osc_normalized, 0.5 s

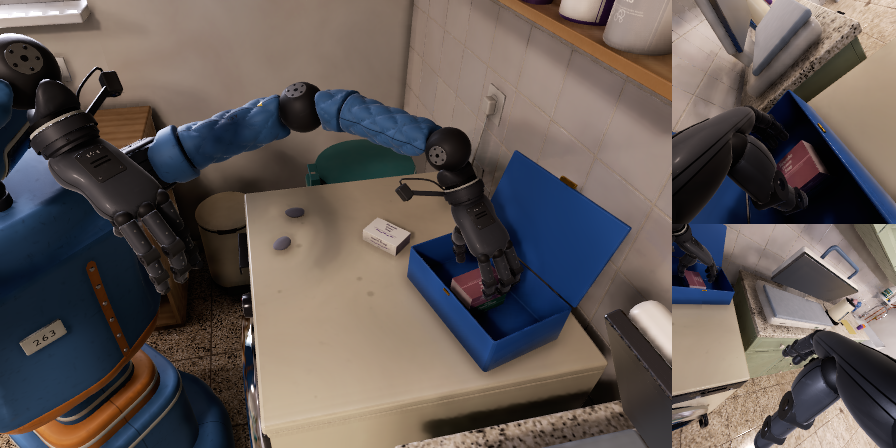R 430 46 1143, 0 0 -100, 100 0 0, 96, tips 17 -13 122, 29 106 124, 6 107 125, -18 107 121. L 728 431 937, 10 16 -98, -85 52 0, 72, tips 17 -2 123, 28 -90 125, 6 -91 125, -16 -90 121. Camera 841 -169 1516, -43 64 -64, 83 56 0

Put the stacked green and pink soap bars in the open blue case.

[0.000, 0.000, 0.000, 0.000, 0.000, 0.000, -1.00, 0.000, 0.000, 0.000, 0.000, 0.000, 0.000, 0.000, 0.000, 0.000, 0.000, 0.000, 0.000, -0.391, -0.120, 0.443, 0.000, 0.000, 0.000, -0.49, 0.000, 0.000, 0.000, 0.000, 0.000, 0.000, 0.000, 0.000, 0.000, 0.000, 0.000, 0.000]
